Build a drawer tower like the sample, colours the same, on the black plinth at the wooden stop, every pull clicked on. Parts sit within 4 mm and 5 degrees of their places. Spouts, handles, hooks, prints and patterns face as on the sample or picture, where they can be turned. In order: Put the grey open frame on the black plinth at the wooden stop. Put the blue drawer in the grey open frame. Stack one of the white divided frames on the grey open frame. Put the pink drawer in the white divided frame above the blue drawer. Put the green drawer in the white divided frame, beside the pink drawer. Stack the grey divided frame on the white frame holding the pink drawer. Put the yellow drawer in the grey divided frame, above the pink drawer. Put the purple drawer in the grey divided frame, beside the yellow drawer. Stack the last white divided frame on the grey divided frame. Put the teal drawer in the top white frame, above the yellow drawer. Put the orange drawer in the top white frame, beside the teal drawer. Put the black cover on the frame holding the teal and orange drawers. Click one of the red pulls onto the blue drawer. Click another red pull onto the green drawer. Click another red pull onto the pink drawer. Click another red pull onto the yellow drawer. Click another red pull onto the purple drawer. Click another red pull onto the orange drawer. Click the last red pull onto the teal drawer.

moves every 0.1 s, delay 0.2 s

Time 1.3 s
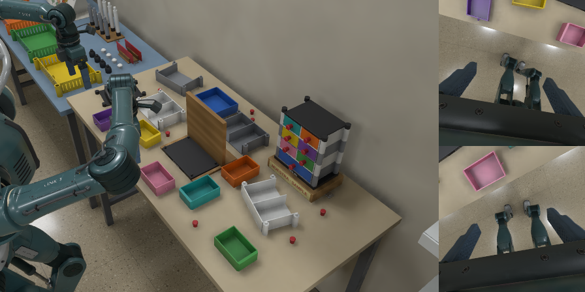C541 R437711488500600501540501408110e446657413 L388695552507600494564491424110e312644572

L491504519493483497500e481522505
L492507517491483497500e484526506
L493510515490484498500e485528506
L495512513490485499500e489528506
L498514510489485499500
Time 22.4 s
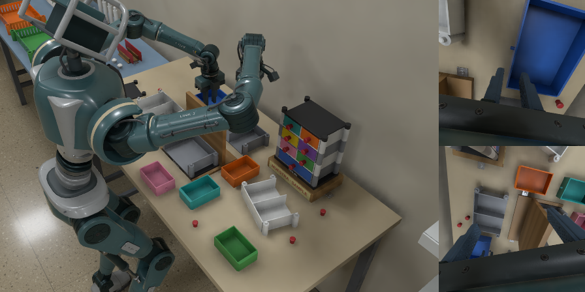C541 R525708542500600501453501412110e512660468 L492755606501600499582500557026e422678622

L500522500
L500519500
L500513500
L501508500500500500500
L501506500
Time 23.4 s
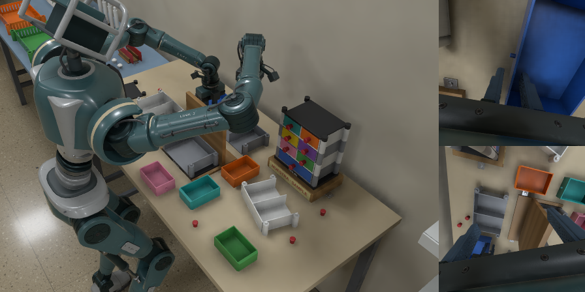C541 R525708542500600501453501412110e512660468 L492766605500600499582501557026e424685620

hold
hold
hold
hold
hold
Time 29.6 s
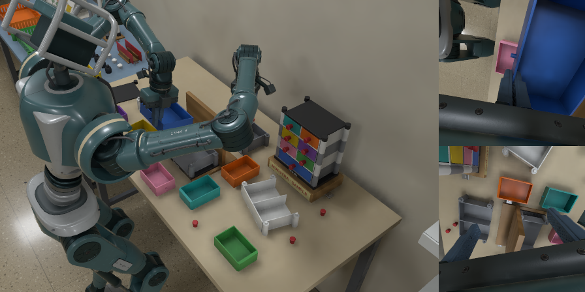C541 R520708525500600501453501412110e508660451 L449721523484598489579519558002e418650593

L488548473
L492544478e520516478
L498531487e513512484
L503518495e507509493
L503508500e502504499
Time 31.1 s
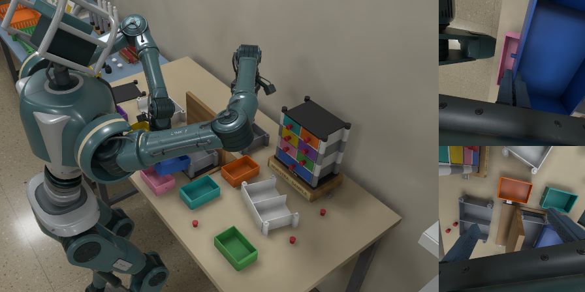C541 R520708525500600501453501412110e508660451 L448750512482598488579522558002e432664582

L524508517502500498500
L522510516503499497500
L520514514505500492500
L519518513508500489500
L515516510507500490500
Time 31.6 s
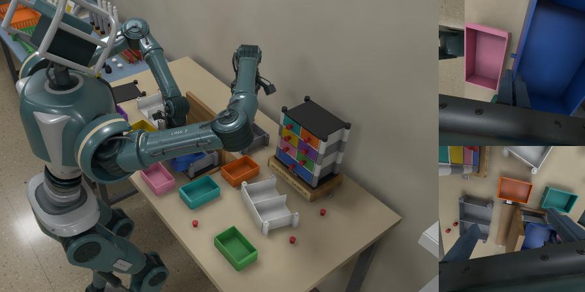C541 R520708525500600501453501412110e508660451 L460755521487599491579516559002e432668584

L512511508504500493500
L508506507502500497500
L506503504e501499498
L503501502
hold
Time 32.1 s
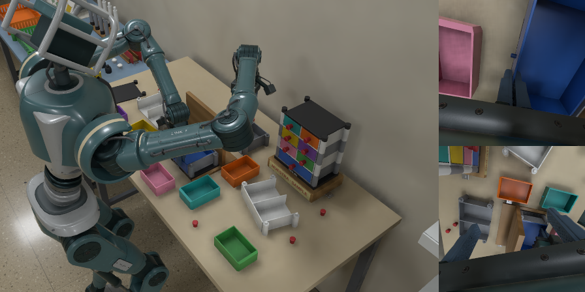C541 R520708525500600501453501412110e508660451 L467762526499600499581501559002e434668581

hold
hold
R502503496500505500460 L501501501500500500514
R505506490500511500460
R510511481500521500460
R514515474500531500460 L499498499
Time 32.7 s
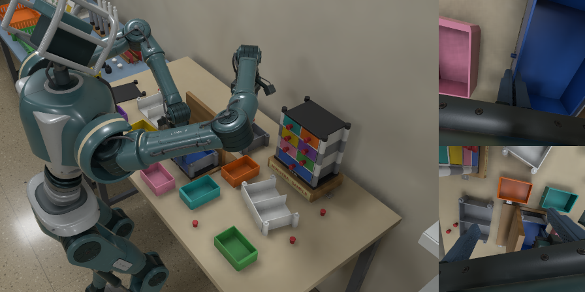C541 R521709524500600501451501413106e508660450 L468762526499600500581501559005e434667581

R515519469501537500460 L499492499
R516522465501540499460 L500483500
R517524462501541499460 L500470500
R518526458501542500465e492513467 L498458502
R519528456500542501500e490512468 L491451508
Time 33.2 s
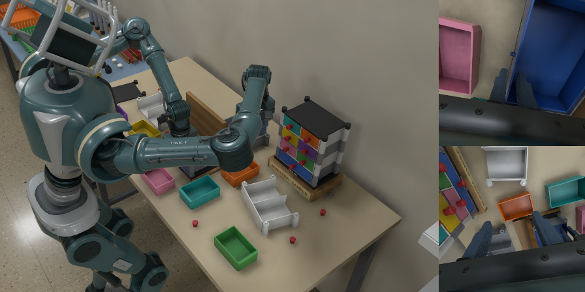C541 R528718510501600502411501454061e508666437 L468758526499600499581501559016e433665581

R520529456500542500500e490515471 L483449516499499500500
R522529456500542500500e489516472 L474455524499497501500
R523528457500541501500e490512478 L468463530499496501500
R524527460500542501500 L464469535499496501500
R524525465499541501500 L461474538499495501500
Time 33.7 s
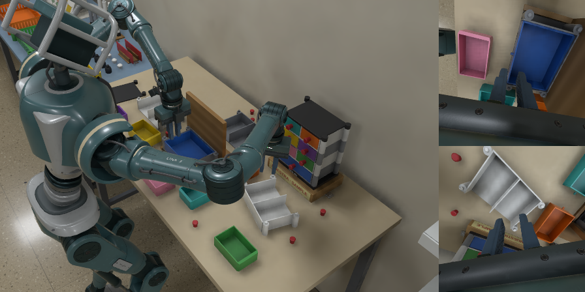C541 R539733486501600502405500532026e503674420 L461734533499600499579501561016e421651591

R522524471499538501500 L461477539499495501500e445491531
R519523478499535500500 L461477539499495502500e442494528
R512518487499526499500 L461476539499495502500
R505513496500516499500 L461475540500495501500
R501506500500507500500 L461476540500495501500
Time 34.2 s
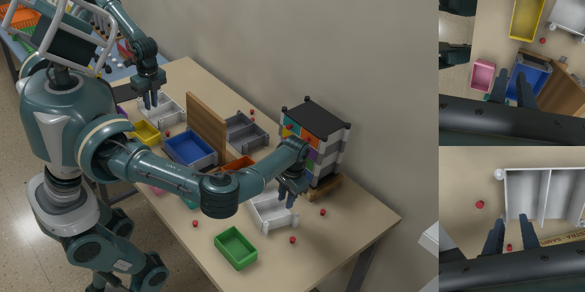C541 R552747468499600501453499588026e501678415 L440718553499600496574503568016e391644608

R500502500 L460476540500495501500
L460480540500494501500e438520507
L459485541501494501500e440525503
L458493542501494501500e444536501
L457503542501493501500e446545498
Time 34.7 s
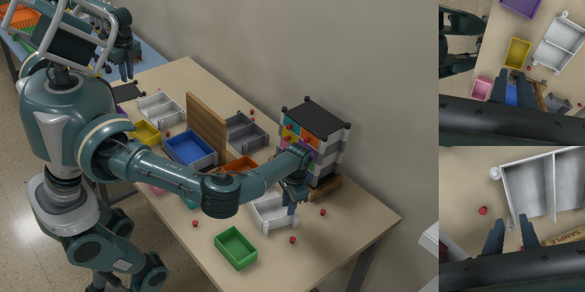C541 R553751467500600501466499594026e501679416 L419705574499600496567504574016e356652617

L459518539501494501500e452549493
L462530535501494501500
L466539531501495501500
L469545527501496501500
L471549523501496501500
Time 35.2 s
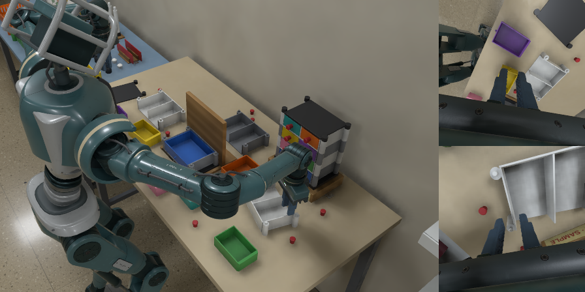C541 R553751467500600501466499594026e501679416 L397710595500600497558503581016e327677614

L473552520501496501500e468532469
L475553519502497501500e470520468
L475553519
L477551517
L481545514
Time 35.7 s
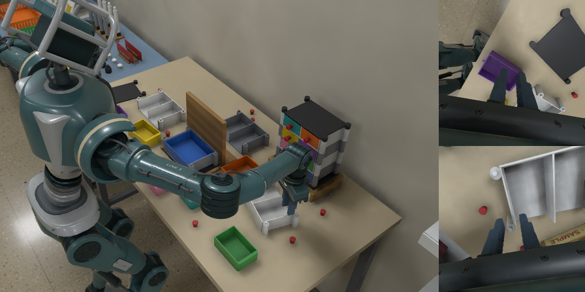C541 R553751467500600501466499594026e501679416 L382736607500600498553502585016e309697599

L487532510e491505487
L492519506
L496509503
hold
hold
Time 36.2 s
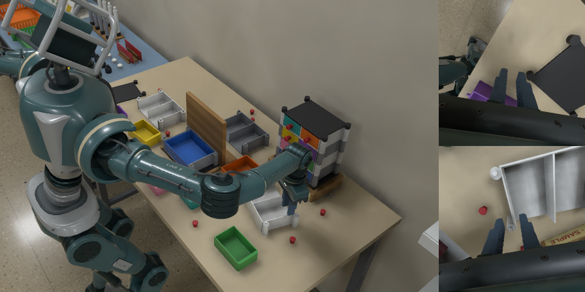C541 R553751467500600501466499594026e501679416 L374756613500600498552501585016e302700589

L500500500
R500501500
R500507500
R501515500
R501525500
R501532499
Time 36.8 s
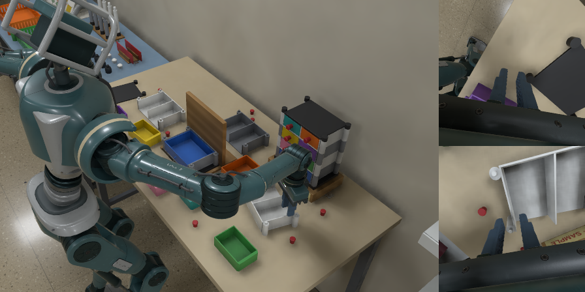C541 R553753467500600501466499594026e501679416 L374757613500600499552501585016e302700589

R500529500500500499500
R500521500
R500513500
R500507500
R500504500
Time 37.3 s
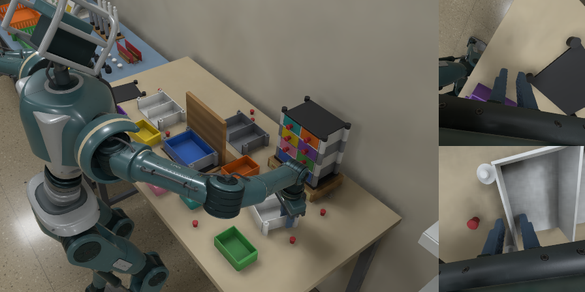C541 R553766467500600500466500594026e503683419 L374757613500600499552501585016e302700589

hold
hold
R500499500500500500474
hold
hold
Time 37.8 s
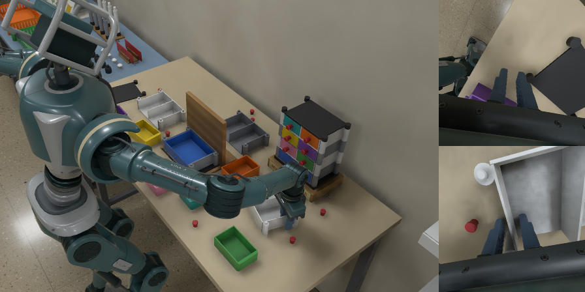C541 R553768467501600501466500594025e503684419 L374757613500600499552501585016e302700589

hold
hold
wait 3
R500499500
R500494500
R500486500
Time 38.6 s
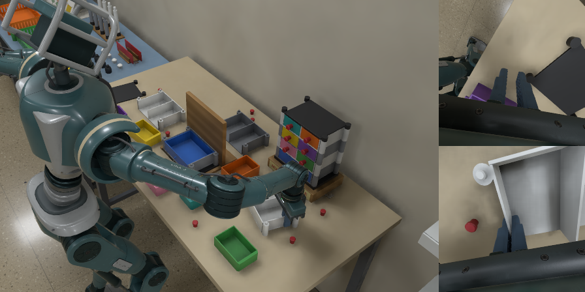C541 R553768467500600501466500594002e503684419 L374757613500600499552501585016e302700589

R500474501
R499466500
R499471500e496489495
R500480500e498491498
R500491500e499497499
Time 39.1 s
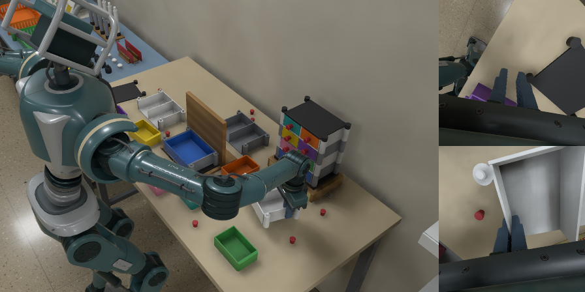C541 R553756467501600501466500594002e502681416 L374757613500600499552501585016e302700589

R500498500e500500500
R500500500e500500500
Re500500500
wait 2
R495496504501497501500
R490493508501492501500
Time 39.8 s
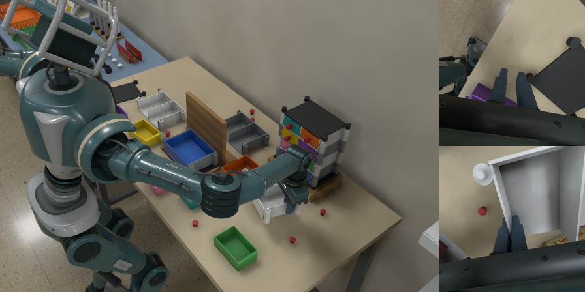C541 R553752467501600500466500594002e501679416 L374757613500600499552501585016e302700589

R481487515500483500500
R472482521500475500500
R465480527501466500500
R460480529501460500500
R458483530501459500500
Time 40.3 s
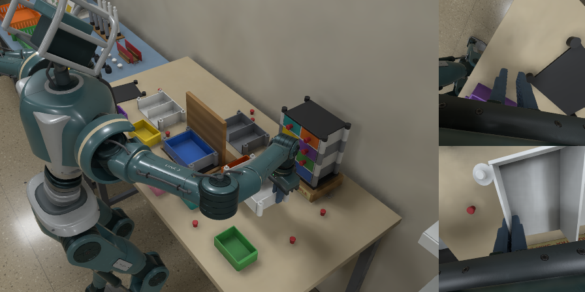C541 R543746475500600501439500579002e500678414 L374757613500600499552501585016e302700589

R456486531501458501500
R454490531501458501500e506491512
R453492531501459500500
R451495531501460500500
R451498532500461500500
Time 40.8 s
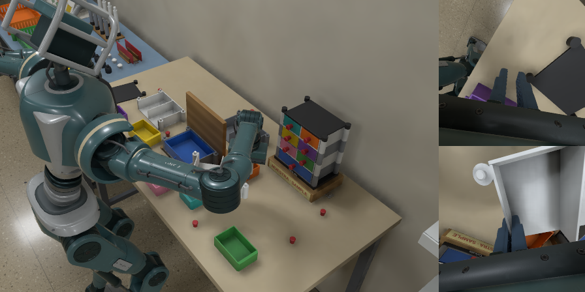C541 R519738491500600502401500511002e501675416 L374757613500600499552501585016e302700589

R452500532500462500500e513489533
R452500533500463500500e513488539
R452501534500463500500e512488547
R454502535500463500500
R456501538500462500500
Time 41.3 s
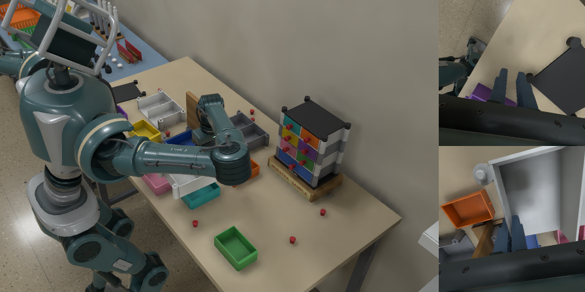C541 R492737509500600502419501441002e507670432 L374757613500600499552501585016e302700589

R458501540500461500500
R461501543500460500500
R466500545500460500500e492498561
R471499547499459500500
R476500547499458500500
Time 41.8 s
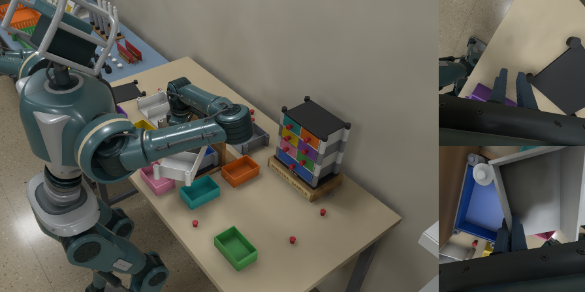C541 R468738530499600502482502402002e510667465 L374757613500600499552501585016e302700589

R483503542500460500500
R489505534500464500500
R495507522500475500500
R499508511500486499500
R501505504500494499500
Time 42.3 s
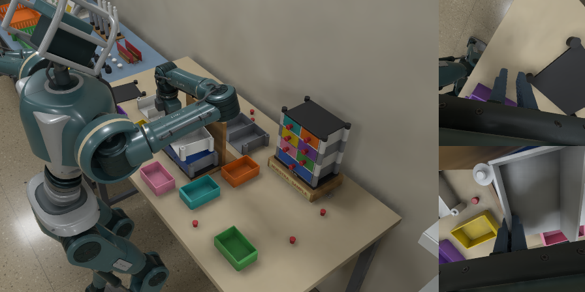C541 R457740552499600500552501415002e502670491 L374757613500600499552501585016e302700589

R501502501500498500500
hold
hold
R501506501500501499500
R503512502
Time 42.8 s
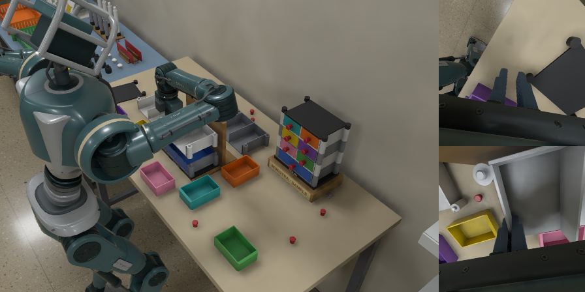C541 R458742554499600500560501420002e501672494 L374757613500600499552501585016e302700589

R503515501499500499500
R502514501
R501511501
R500509500
R500509500
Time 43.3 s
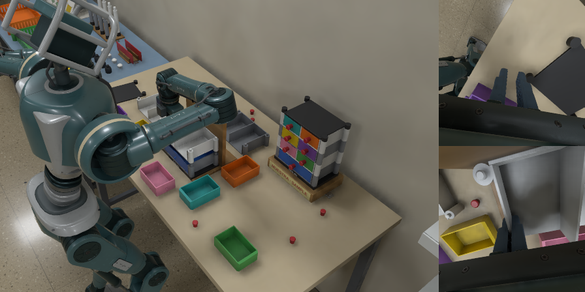C541 R459748555500600500559500420002e501675495 L374757613500600499552501585016e302700589

R500510500
R500510500
R500511499e499502502
R500509499
hold
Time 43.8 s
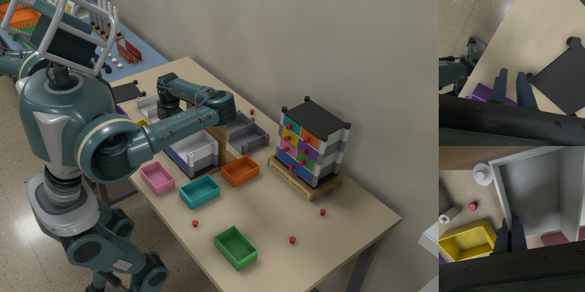C541 R459752555499600500559500420002e501678496 L374757613500600499552501585016e302700589

R500507499
R500505500
R500503500
R500502500
hold
hold
R500502500500500499518
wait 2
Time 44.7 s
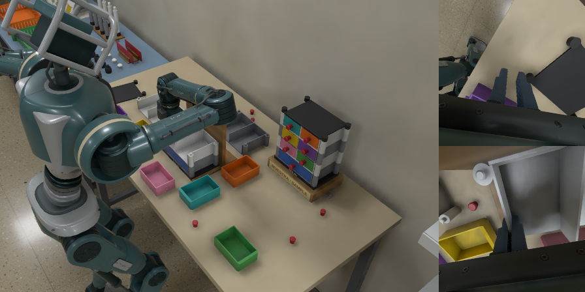C541 R459752555499600500559500420002e501677496 L374757613500600499552501585016e302700589

hold
hold
hold
R500495500
R500488500
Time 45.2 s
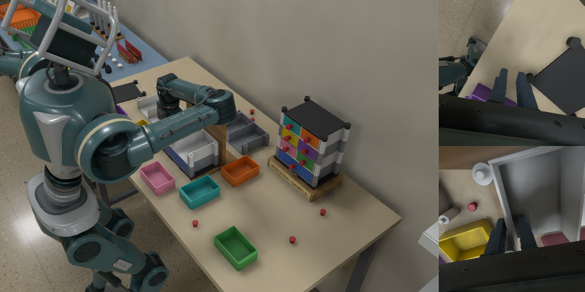C541 R459753555500600500559500419020e501677496 L374757613500600499552501585016e302700589

R500480499500500500505
R500472499
R498472494499500501500
R496478484498500502500
R492486469497500505500
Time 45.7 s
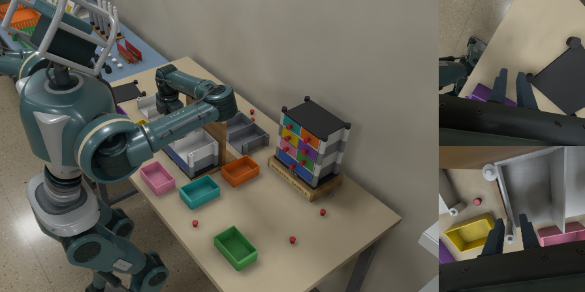C541 R458743554500600500559500420025e501673495 L374757613500600499552501585016e302700589

R489492453494500509500
R489499443492500511500e516504462
R492509440492500512500e516511457
R495517440492500511500e515516454
R497521442494500508500e511516454
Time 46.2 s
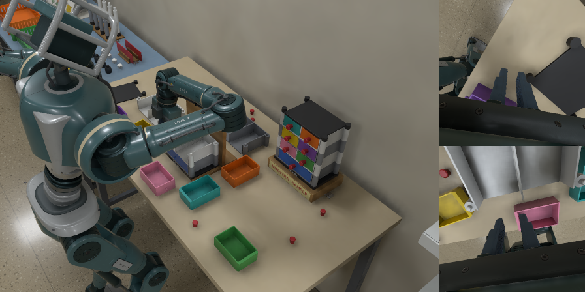C541 R454738532486599490559500420025e507671481 L374757613500600499552501585016e302700589

R498524445496500505500
R499525450497500503500
R500523462
R500519479
R500513492499500500500
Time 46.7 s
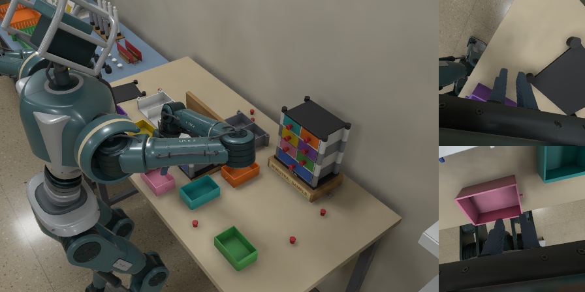C541 R453750502475595483559501419025e512680456 L374757613500600499552501585016e302700589

R500506497
hold
hold
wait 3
R501500501
hold
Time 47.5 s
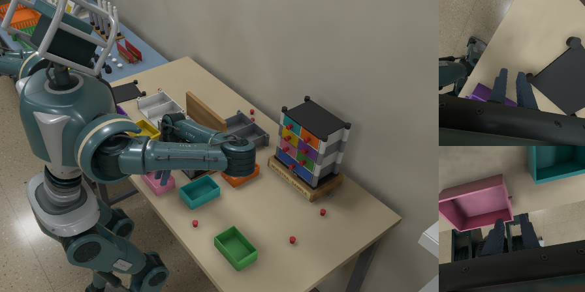C541 R453754498475595482559500419025e512683451 L374757613500600499552501585016e302700589

R500500501
hold
hold
R499508499500500501500
R499516498
R499521499501499501500
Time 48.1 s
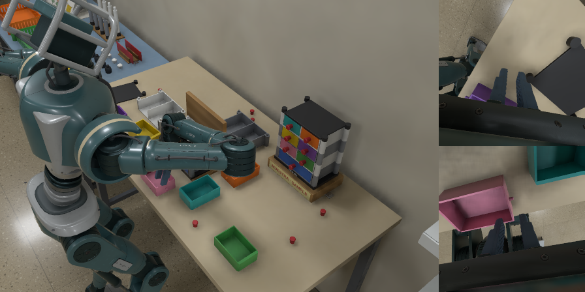C541 R453755499475595482559500419025e512683452 L374757613500600499552501585016e302700589

R499521500
R500516500500500500500e500506504
R500509500
R500504500
hold
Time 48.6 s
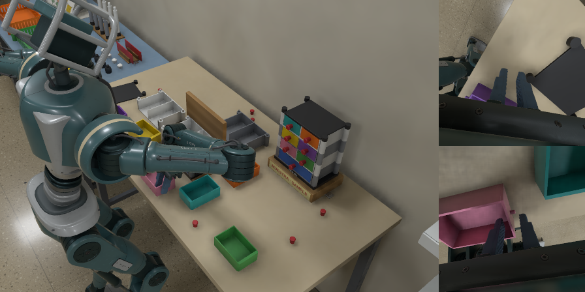C541 R453764498474595482560501420025e512689453 L374757613500600499552501585016e302700589

hold
R500500500500500500475
hold
hold
hold
hold
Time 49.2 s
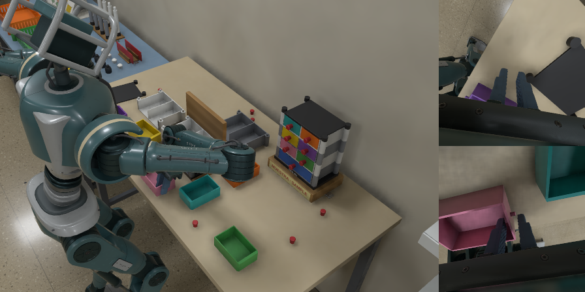C541 R453765498474595482560501420016e512689453 L374757613500600499552501585016e302701589

hold
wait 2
R500499500
R500493500
R500485500
R500475500
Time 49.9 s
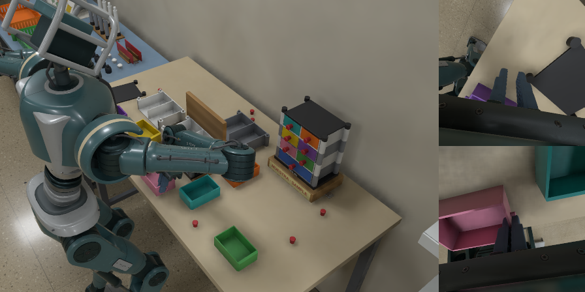C541 R453765498474595482560501420002e512689453 L374757613500600499552501585016e302701589

R500467500
R500471500
R500481500
R500491500
hold
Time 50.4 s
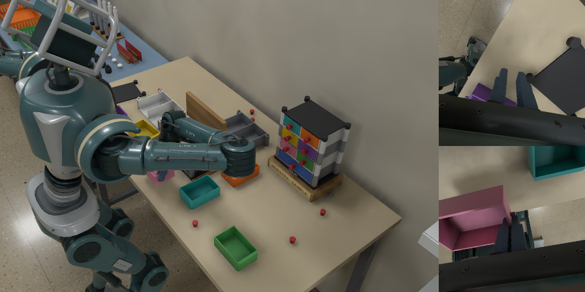C541 R453751498474595482560501420002e512682450 L374757613500600499552501585016e302701589

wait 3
B499503500
B495509500
B490517500
B487523500
B487523500
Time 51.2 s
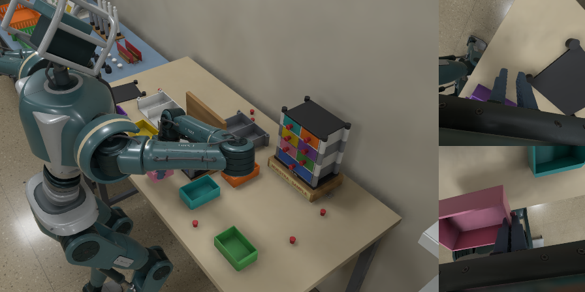C541 R452750499474595482560501420002e510681451 L372757614500600499552501585016e301701590

B490518500
B495509500
hold
hold
hold
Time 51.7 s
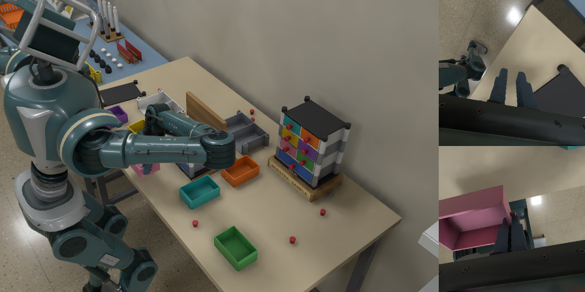C541 R440750504474595482560501420002e500681456 L361757619501600499552501585016e290701595

R499500500
hold
hold
R497498502496507502500
R493496505492516503500
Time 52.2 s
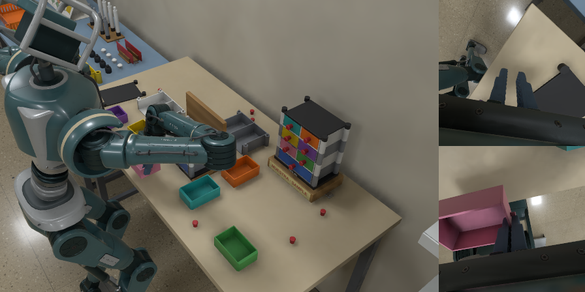C541 R441750503474595482560501420002e500681455 L362757619500600499552501585016e291701594

R487493512489528502500
R482489519488537500500
R478486525489542498500e498488525
R476485529491544496500
R479485528495545494500
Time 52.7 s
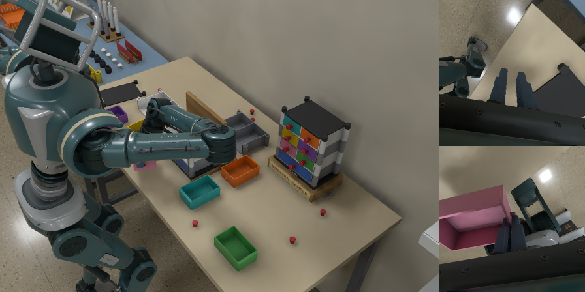C541 R434746510463591481517486402002e500681461 L362757619500600499552501585016e291701594

R485486525499544494500
R494490522501543495500e497480502
R503493519502542497500e497482494
R508497513502532499500e499491490
R510500509501520501500e500497490
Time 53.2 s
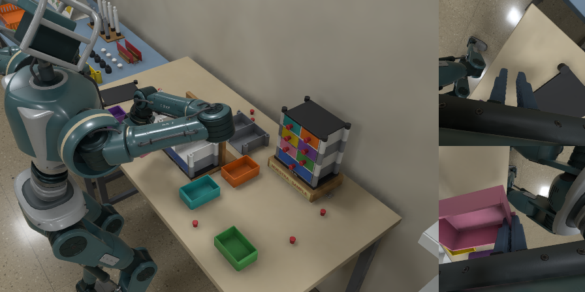C541 R426739523465594506439482423002e499671470 L362757619500600499552501585016e291701594

R507501505500509501500e500500495
hold
hold
hold
hold
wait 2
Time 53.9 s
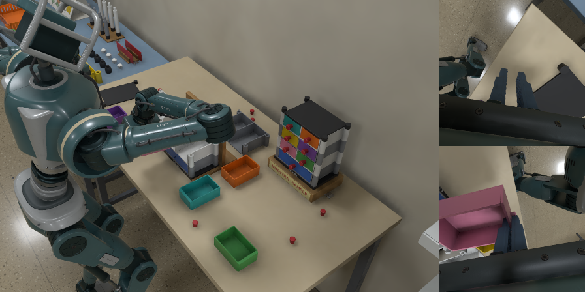C541 R430739527468593516421482441002e498668467 L362757619500600499552501585016e291701594

R499500499
hold
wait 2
R506502504
R511504508501500499500
R516505511501500498500
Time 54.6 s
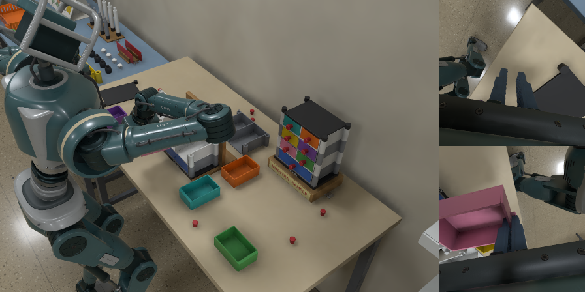C541 R430739527468593515421482441002e498668467 L362757619500600499552501585016e291701594

R519506514501500497500
R522508516502501496500
R523510517504501495500
R524511517504500495500
R525511517504500494500e500502503
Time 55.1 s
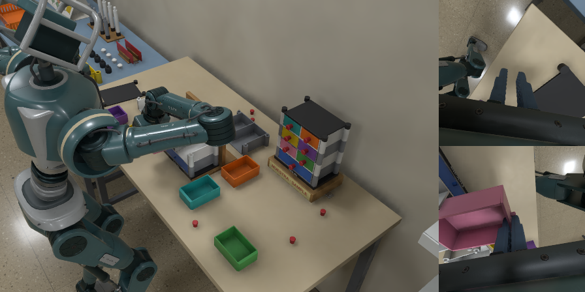C541 R440742534473594518420488441002e499671467 L362757619500600499552501585016e291701594

R523510517504500494500e500501504
R522509515504500495500e500502503
R517506512
R512504509
R508502506
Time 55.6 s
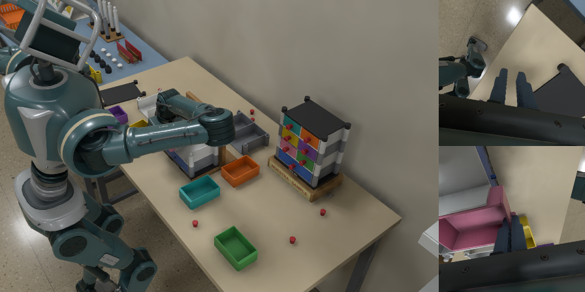C541 R452748543481595525419500441002e499673468 L362757619500600499552501585016e291701594

R506501504
hold
hold
hold
R502502501500500499514
hold
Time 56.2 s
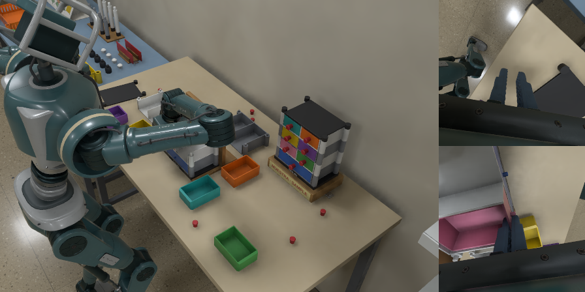C541 R455749545481595525420500441002e499674469 L362757619500600499552501585016e291700594

hold
hold
hold
hold
R500495500
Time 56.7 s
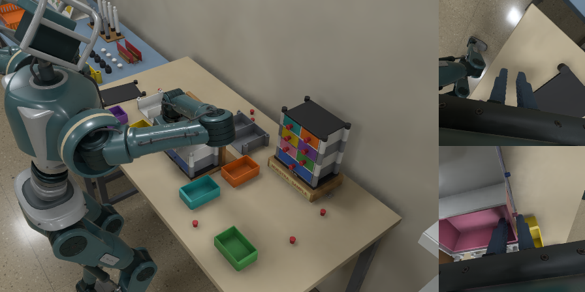C541 R455749546482595525420500441016e499674469 L362757619500600499552501585016e291700594

R500488500
R501480500500500500510
R503474499
R510469494499503501500
R521465488497507501500
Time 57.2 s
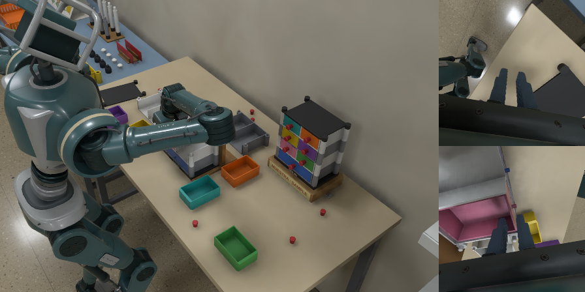C541 R456743546482595525420501441021e499671468 L362757619500600499552501585016e291700594

R531464482496512502500
R538464477495516502500e494486466
R541466473493519502500e493488466
R543469469493521502500e492492467
R542475465493523502500e491495468
